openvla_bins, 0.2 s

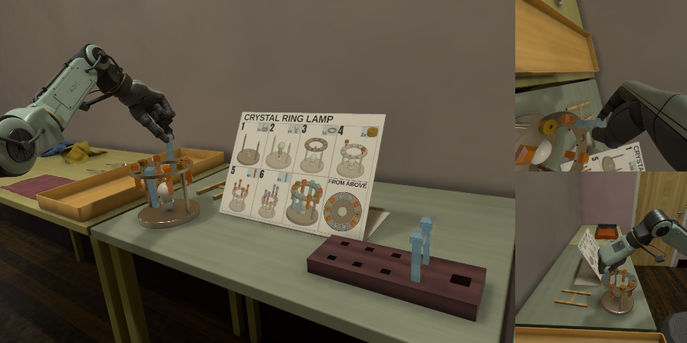R -251 -100 1034, 58 80 14, 20 -31 93, 5, tips 20 39 148, 21 73 150, 9 54 76, -14 51 67. Base. Camera 397, -9 -95 -29

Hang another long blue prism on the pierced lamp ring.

129 146 133 128 128 128 0 128 128 128 128 128 128 128 128 128 128 128 128 128 128 128
